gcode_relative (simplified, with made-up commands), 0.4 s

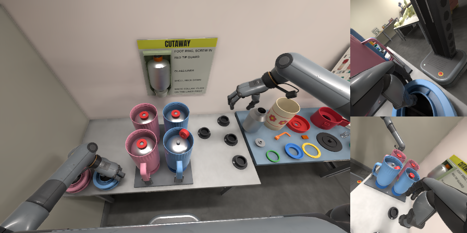R 543 -312 379, 0 0 -100, 20 98 0, 52, tips 17 12 124, 27 82 125, 6 81 124, -13 40 67. L 364 297 63, 0 0 -100, 26 97 0, 34, tips 17 -21 124, 26 -71 125, 6 -72 124, -13 -40 66. Base. Camera 125 -4 869, 61 -3 -79, -5 -100 0

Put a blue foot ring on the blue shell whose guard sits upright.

T1 G91 G1 X0.0 Y0.0 Z0.0 A0.0 B0.0 C0.0 S52.6
T2 G91 G1 X0.1 Y0.0 Z2.1 A0.0 B0.0 C0.0 S15.1
T2 M100 (thumb) 1.9 -20.3 -5.8
T2 M100 (index) -0.5 10.1 -2.7
T2 M100 (middle) 0.0 8.2 -2.7
T2 M100 (ring) 0.0 0.0 -2.9
